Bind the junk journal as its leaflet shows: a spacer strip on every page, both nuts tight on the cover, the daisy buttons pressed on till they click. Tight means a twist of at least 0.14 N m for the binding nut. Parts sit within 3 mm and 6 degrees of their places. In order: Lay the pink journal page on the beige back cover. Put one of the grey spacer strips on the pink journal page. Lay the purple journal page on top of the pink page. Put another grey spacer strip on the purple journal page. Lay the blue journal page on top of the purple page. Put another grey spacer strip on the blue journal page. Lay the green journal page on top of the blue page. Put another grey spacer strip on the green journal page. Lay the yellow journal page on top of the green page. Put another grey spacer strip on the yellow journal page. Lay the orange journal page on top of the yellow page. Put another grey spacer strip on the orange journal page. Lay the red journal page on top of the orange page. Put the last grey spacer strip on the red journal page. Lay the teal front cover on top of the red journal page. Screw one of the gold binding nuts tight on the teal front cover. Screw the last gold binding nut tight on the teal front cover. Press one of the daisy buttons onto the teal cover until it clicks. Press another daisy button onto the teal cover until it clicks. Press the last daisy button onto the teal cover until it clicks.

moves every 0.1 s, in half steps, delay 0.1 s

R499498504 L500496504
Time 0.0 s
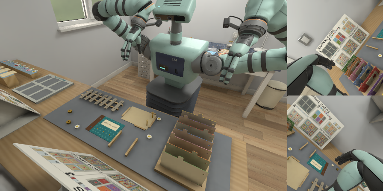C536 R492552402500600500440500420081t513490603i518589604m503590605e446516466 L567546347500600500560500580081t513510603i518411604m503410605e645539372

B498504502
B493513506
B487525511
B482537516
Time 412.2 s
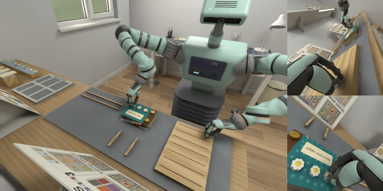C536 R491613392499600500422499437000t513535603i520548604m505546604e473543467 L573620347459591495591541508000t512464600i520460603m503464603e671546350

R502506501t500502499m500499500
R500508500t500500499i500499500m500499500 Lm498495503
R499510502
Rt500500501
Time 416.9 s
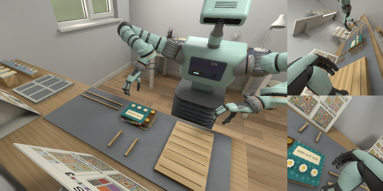C536 R490596400500600500422500437054t512507604i520572605m505574605e475540482 L582599351459591496591541508046t511491604i519433605m503432606e683531361

R493452557i500501500 L525474512
R496468539 L516484508
R497484518 Lt501499501i500500501
R500494506 L504496501
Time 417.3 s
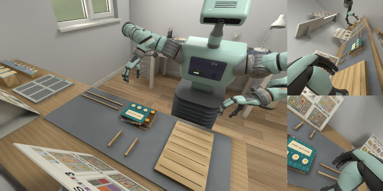C536 R489587412500600499422500437057t512505604i520574605m505574605e479543498 L587593353459591495591541508045t512490604i518433605m503432605e690530367

hold
hold
hold
hold
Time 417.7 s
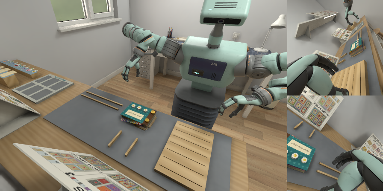C536 R489586413500600500422500437057t512505604i520574605m505574605e480544498 L587593353459591496591541508044t512489605i518433606m503432605e691530367

hold
hold
R501496503
hold
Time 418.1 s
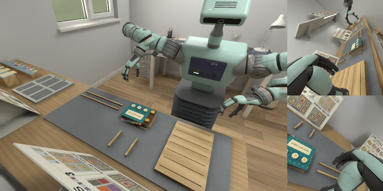C536 R489586413500600500422500437057t512505604i520574605m505574605e480544498 L587593353459591496591541508044t512489605i518433606m503432605e691530367

hold
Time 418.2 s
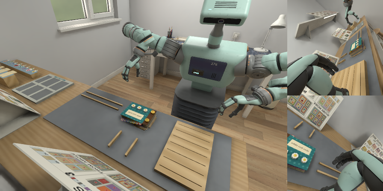C536 R489586413500600500422500437057t512505604i520574605m505574605e480544498 L587593353459591496591541508044t512489605i518433606m503432605e691530367

hold
hold
hold
hold
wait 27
done
